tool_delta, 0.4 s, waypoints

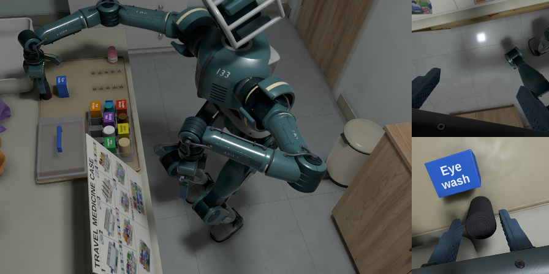R -525 1136 1140, 0 100 0, 18 0 -98, 53. L 39 986 649, 0 100 0, 20 0 98, 110. Base. Camera 2008, 7 77 63, 100 -9 0

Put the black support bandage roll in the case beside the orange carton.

R500500499500500500481
